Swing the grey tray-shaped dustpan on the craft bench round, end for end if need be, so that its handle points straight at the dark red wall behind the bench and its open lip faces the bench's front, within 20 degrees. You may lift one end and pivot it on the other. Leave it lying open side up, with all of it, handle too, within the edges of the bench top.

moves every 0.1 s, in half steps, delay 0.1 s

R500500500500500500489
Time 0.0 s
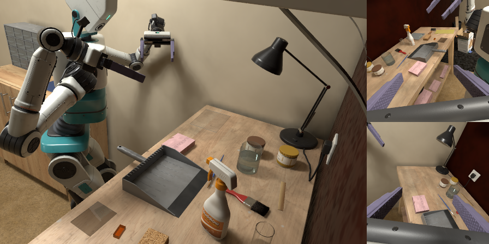C530 R464583467578547541553485416128e389620416 L478596561506546412400505495128e440627647

R504516491497496504500
R511540478496492509477
R517562468493488513500
R520576462489484517466
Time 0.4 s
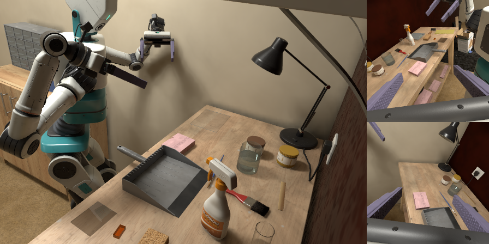C530 R466589464574551543557486419119e388622417 L478596561506546412400505495128e440627647

R521582459488484520500
R521586459488484520489e497508504
R523588462488484520500e498504501
R524588464487484518488e502496499
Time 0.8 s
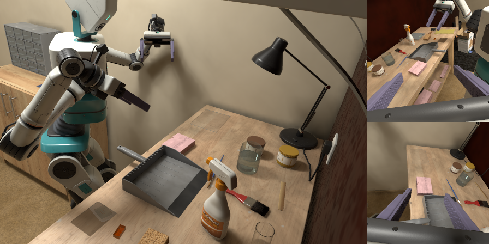C530 R471608455560565548569489429083e387625419 L477596561506546412400505495128e440627647

R521590468487482518500e504492495
R521592472488482520489e509486491
R523590480488484520500e514482488
R522588490487486518500e517484489
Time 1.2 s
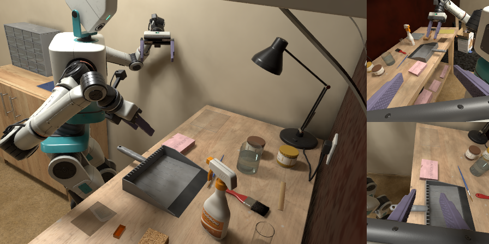C530 R476628449542576549580494440060e388623418 L478596561506546412400505495128e440627647

R519578501488486516500e518482488
R514564508491488512500e519486489
R508542510493492508500
R505516504
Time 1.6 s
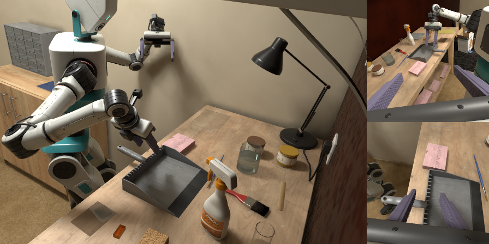C530 R479644449528584547586500449060e392620416 L478596561506546412400505495128e440627647

hold
hold
hold
R501502502500502500485
R507520517
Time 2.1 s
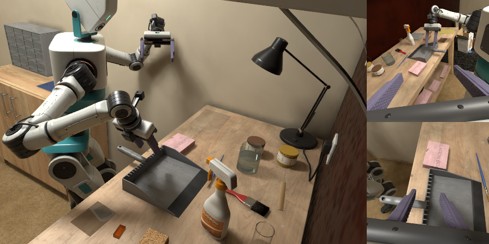C530 R480645450528584546586500449060e393619415 L478596561506546412400505495128e440627647

R513540532
R515548535
R515546531e503506501
R514540524
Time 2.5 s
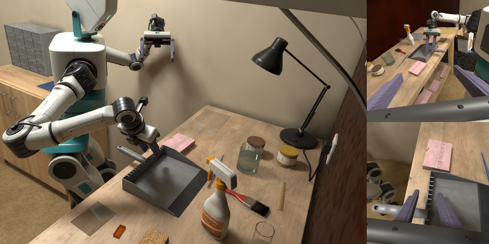C530 R482653456528584546586500449045e392619415 L478596561506546412400505495128e440627647

R512532521
R508522514
R505514509502500499460
R502508503500500500460
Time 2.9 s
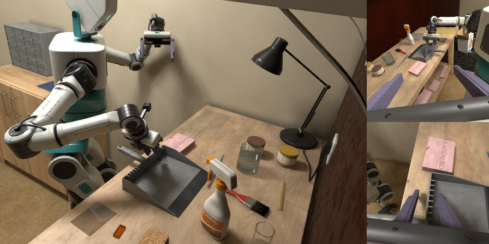C530 R484659460528584546586500449045e394619415 L478596561506546412400505495128e441627647

R501504502500500500460
hold
hold
R500500500500500500476
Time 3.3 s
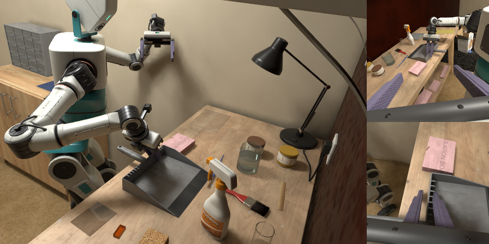C530 R485660460528584547586500449014e394619415 L478596561506546412400505495128e440627647

hold
hold
hold
R500488500
R500474500
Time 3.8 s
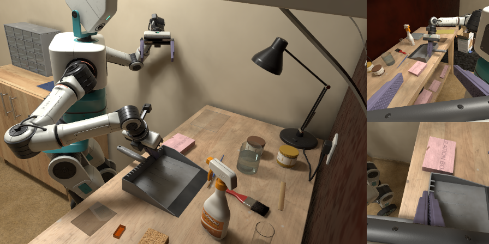C530 R485660460528584547586500449003e394619415 L478596561506546412400505495128e440627647

R502462499e512500498
R500456500e512500498
R499458498e510496497
R500464500e511496496
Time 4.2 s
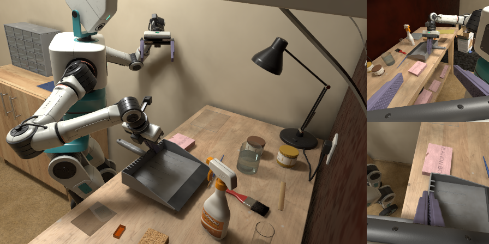C530 R485652460528584547586501449003e396619414 L478596561506546412400505495128e440627647

R502478499
hold
R500498500
hold
R501498502497502499500
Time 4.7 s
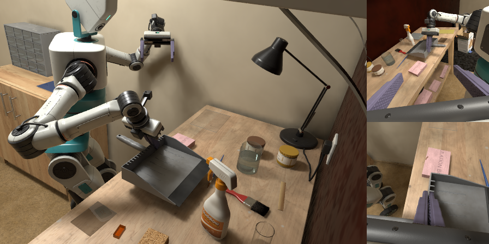C530 R485648460528584547586501449003e397618414 L478596561506546412400505495128e440627647

R512498509497510499500
R526500518499522498500
R537500521499530498500
R542498522499536498500
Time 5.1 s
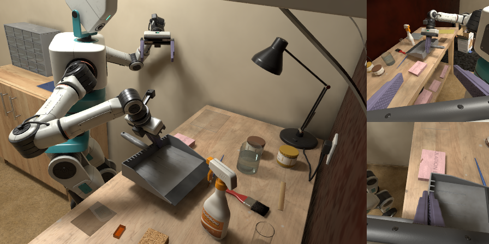C530 R489648463533584543579500439003e398617413 L478596561506546412400505495128e440627647

R544498521499538498500e531486494
R543498520499536498500e536488494
R545498516499536498500
R545498511499538498500
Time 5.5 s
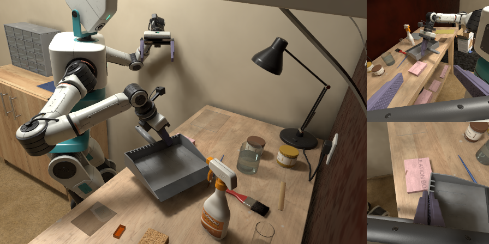C530 R498648467544584532559500419003e404614412 L478596561506546412400505495128e440627647

R543498508500538500500
R544498505500538500500
R544500501497538499500
R542500497497538499500
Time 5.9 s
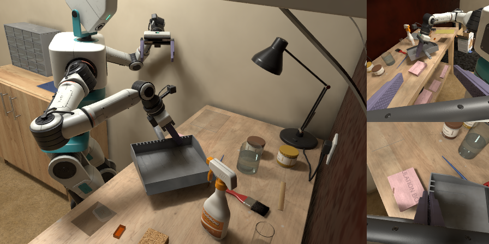C530 R508648469551584518534500406003e415607410 L478596561506546412400505495128e440627647

R540498494500536500500
R538498490500536500500
R537498489497538499500
R535498485497538499500
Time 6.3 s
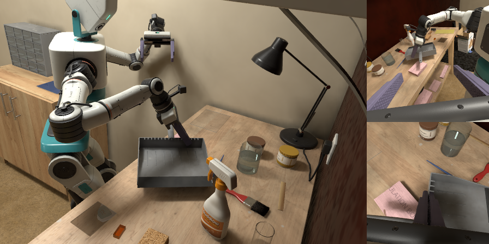C530 R517648468554584503506500400003e427601411 L478596561506546412400505495128e440627647

R533498482500538500500
R531498478500538500500
R528498476498536501500
R525498475498536501500
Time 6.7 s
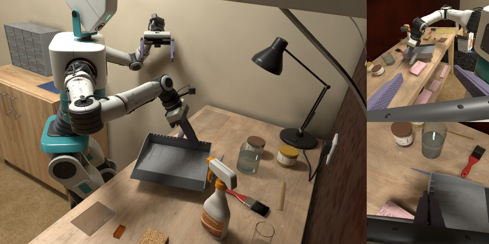C530 R524648464553584488477500403003e439596414 L478596561506546412400505495128e440627647

R523498471498536501500
R521498468498536501500
R517498465498538501500e533482518
R515500464498538501500e530482517
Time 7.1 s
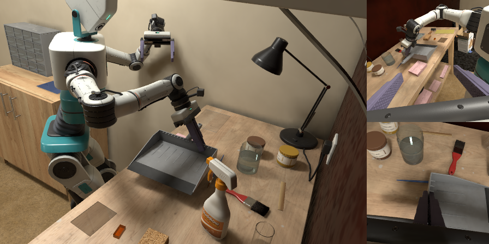C530 R529648457547584473451500413003e447593418 L478596561506546412400505495128e440627647

R511498462498536501500e524486514
R507498459498536501500
R502498458498538501500
R500498459498538501500
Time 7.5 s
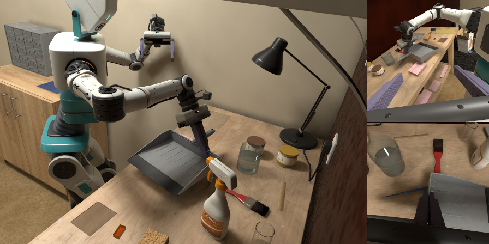C530 R532648448538584461428500431003e453590421 L478596561506546412400505495128e440627647

R496500456501536502500
R494500456501536502500
R491498455498536501500
R489498456498536501500
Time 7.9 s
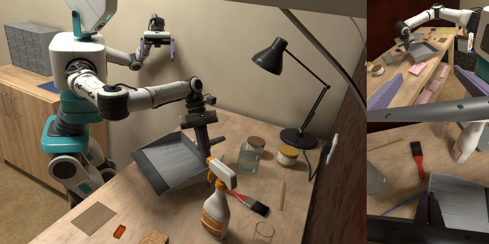C530 R531648439525584452411500454003e456589423 L478596561506546412400505495128e440627647

R484498454499538503500
R479498454501538502500
R477500455500536500500
R475500455500536500500
